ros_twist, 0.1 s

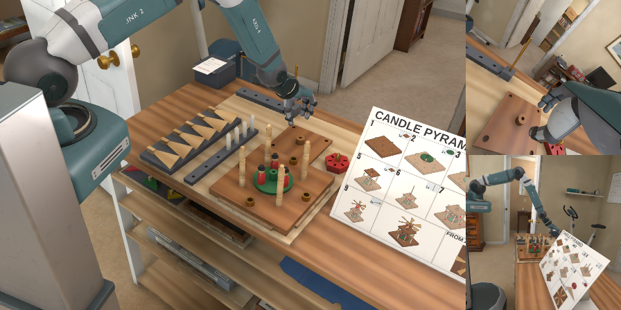R 628 -314 128, 6 -3 -100, 86 -51 7, 40, tips 15 19 124, 24 75 125, 6 75 126. Base. Camera -418 -545 843, 72 30 -63, 38 -92 -1

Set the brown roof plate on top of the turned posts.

twist: {linear: {x: 0.072, y: -0.026, z: -0.141}, angular: {x: 0.07, y: 0.10, z: 0.04}}
gripper: {position: 0.040}
thumb: {thumb_x: 0.000, thumb_y: 0.000, thumb_z: 0.000}
index: {index_x: 0.000, index_y: 0.000, index_z: 0.000}
middle: {middle_x: 0.000, middle_y: 0.000, middle_z: 0.000}
cmd_vel: {linear: {x: 0.000, y: 0.000}, angular: {z: 0.00}}
